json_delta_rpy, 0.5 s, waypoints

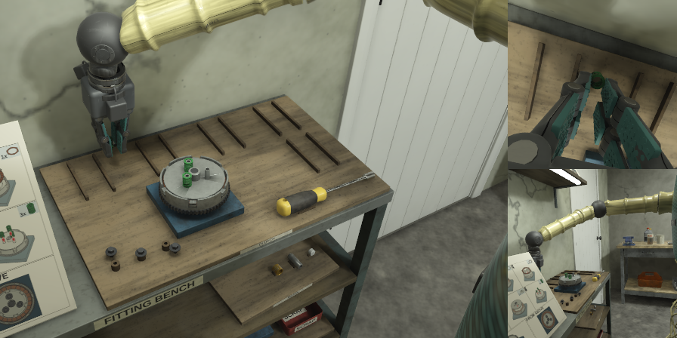R 907 39 74, 13 -1 -99, -14 -99 0, 15. Base. Camera 105 406 747, 56 -52 -65, -64 -77 6

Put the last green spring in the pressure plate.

{"arm": {"position": {"x": -166.3, "y": -61.9, "z": 68.2}, "rotation": {"roll": 0.3, "pitch": 0.3, "yaw": 6.0}, "grip": 0.11}, "base": {"forward": -0.1, "left": 0.0, "turn_left": 0.0}}
